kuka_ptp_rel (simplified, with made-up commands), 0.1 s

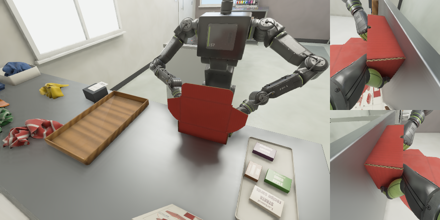R joints 35 34 -54 98 32 -32 -43, 567 -75 890, 78 -4 -63, 11 99 7, 6, tips 14 36 123, 20 57 123, 4 57 123, -12 59 122, -28 60 109. L joints 57 50 -84 97 31 -14 -19, 565 144 884, 74 2 -67, -12 99 -10, 4, tips 13 -34 125, 20 -52 122, 3 -54 124, -13 -57 122, -28 -58 110. Torso joints 469. Base. Camera 1168 131 1450, -71 -36 -60, -41 91 -6

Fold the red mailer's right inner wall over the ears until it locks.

R: PTP_REL {A1 -0.24, A2 -0.31, A3 -0.15, A4 -0.56, A5 -0.54, A6 0.27, A7 -0.11}
R: GRIP(0.0)
R: SET_thumb({thumb_x -0.3, thumb_y -1.1, thumb_z 0.3})
R: SET_middle({middle_x 0.0, middle_y 1.5, middle_z 0.8})
L: GRIP(0.0)
